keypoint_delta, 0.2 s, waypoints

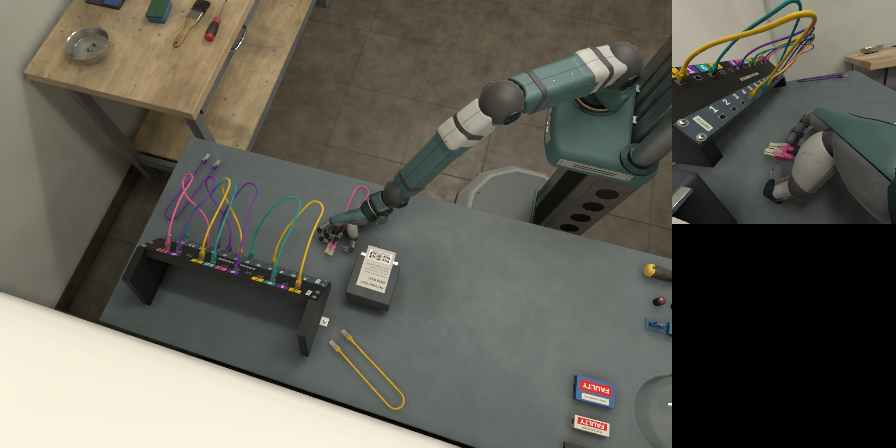R -71 1247 432, -34 58 -74, -92 -5 38, 23, tips 16 20 107, 17 73 108, 7 43 74. Base. Camera 2090, -5 93 38, 100 5 0

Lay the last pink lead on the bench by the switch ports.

R501495503500500499500501499t500500500i500499500m499503505 B500500500
